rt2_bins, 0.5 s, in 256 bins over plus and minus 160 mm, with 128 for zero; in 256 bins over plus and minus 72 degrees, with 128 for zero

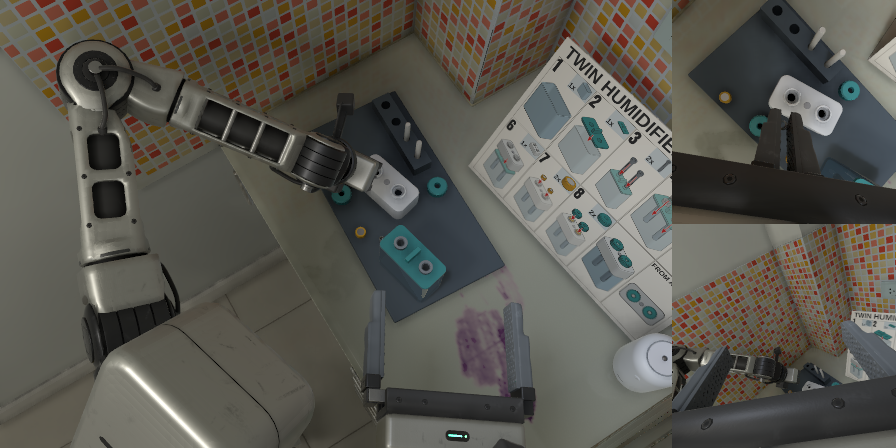R 363 80 545, 40 91 -10, 89 -41 -17, 110. L 404 423 147, 35 29 -89, 64 -77 0, 8. Base. Camera 258 -7 1108, 8 34 -94, 93 -36 -5

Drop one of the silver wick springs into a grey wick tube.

0 128 128 128 128 128 128 0 139 37 138 128 128 109 243 128 128 128
